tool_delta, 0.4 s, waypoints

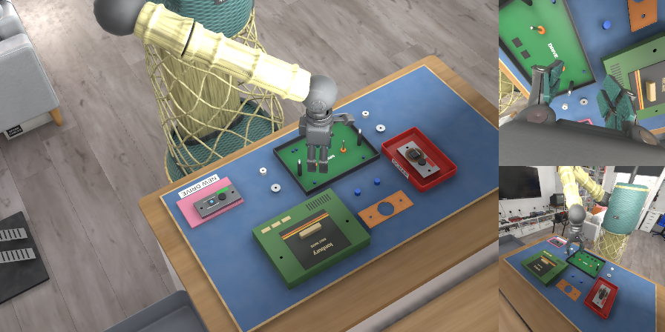R 62 1300 1033, 0 100 0, -18 0 -98, 70. Camera 1429, -7 79 61, 100 9 0

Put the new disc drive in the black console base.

R361554499500500456500
